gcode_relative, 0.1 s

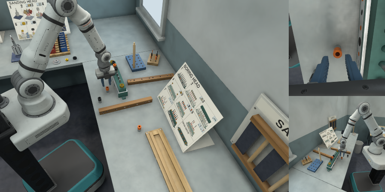R 466 -40 76, 0 0 -100, 92 -39 0, 32. Base. Camera -95 -858 1019, 51 45 -73, 69 -72 4

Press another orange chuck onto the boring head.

G91 G1 X0.1 Y0.1 Z-9.0 A0.0 B0.0 C-2.0 S32.2
